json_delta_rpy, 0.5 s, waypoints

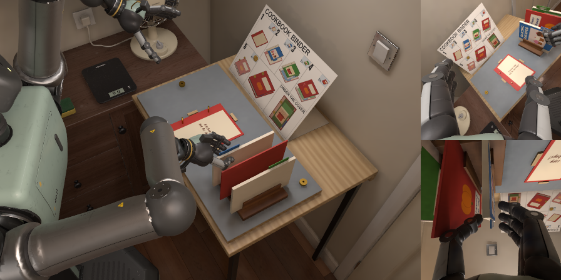R 553 147 188, 73 29 -62, -39 92 -3, 28, tips 0 -24 144, 23 22 146, 0 22 146, -23 22 146. L 392 434 400, 75 -1 -66, -35 -85 -38, 126, tips 0 76 145, 23 -74 147, 0 -74 147, -23 -74 147. Base. Camera 461 -538 1195, 4 59 -81, 100 -7 0

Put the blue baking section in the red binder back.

{"right": {"position": {"x": 19.3, "y": 7.3, "z": -19.1}, "rotation": {"roll": 0.2, "pitch": 0.0, "yaw": 0.2}, "grip": 0.11, "thumb": {"thumb_x": 0.0, "thumb_y": 7.2, "thumb_z": 0.0}, "index": {"index_x": 0.0, "index_y": -7.3, "index_z": 0.0}, "middle": {"middle_x": 0.0, "middle_y": -7.3, "middle_z": 0.0}, "ring": {"ring_x": 0.0, "ring_y": -7.3, "ring_z": 0.0}}, "left": {"position": {"x": -0.6, "y": -0.7, "z": 0.2}}}
